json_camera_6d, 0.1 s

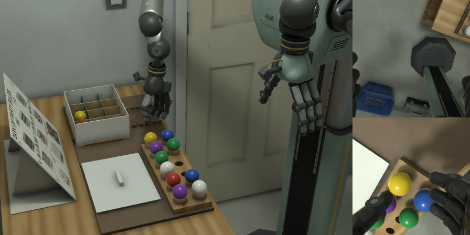R -79 -7 1734, -10 92 38, 54 -27 80, 45, tips 0 -32 145, 23 31 146, 0 31 147, -23 31 146. L 246 -15 1141, 0 86 51, -55 -42 72, 126, tips 0 76 145, 23 -74 147, 0 -74 147, -23 -74 147. Base. Camera 1014, 0 -86 -51
{"right": {"position": [-0.079, -0.007, 1.734], "rotation": [-0.836, -0.282, 0.470, 0.540, -0.274, 0.796], "gripper": 0.045, "thumb": [0.000, -0.032, 0.145], "index": [0.023, 0.031, 0.146], "middle": [0.000, 0.031, 0.147], "ring": [-0.023, 0.031, 0.146]}, "left": {"position": [0.246, -0.015, 1.141], "rotation": [-0.836, 0.279, -0.473, -0.549, -0.424, 0.721], "gripper": 0.126, "thumb": [0.000, 0.076, 0.145], "index": [0.023, -0.074, 0.147], "middle": [0.000, -0.074, 0.147], "ring": [-0.023, -0.074, 0.147]}, "base": [0.000, 0.000, 0.000]}

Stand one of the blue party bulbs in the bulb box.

{"right": {"position": [-0.040, 0.006, 1.725], "rotation": [-0.769, -0.326, 0.550, 0.627, -0.217, 0.748], "gripper": 0.046, "thumb": [0.000, -0.033, 0.145], "index": [0.023, 0.031, 0.146], "middle": [0.000, 0.030, 0.147], "ring": [-0.023, 0.031, 0.146]}, "left": {"position": [0.246, -0.014, 1.141], "rotation": [-0.836, 0.279, -0.472, -0.549, -0.424, 0.721], "gripper": 0.126, "thumb": [0.000, 0.076, 0.145], "index": [0.023, -0.074, 0.147], "middle": [0.000, -0.074, 0.147], "ring": [-0.023, -0.074, 0.147]}, "base": [0.000, 0.000, 0.000]}
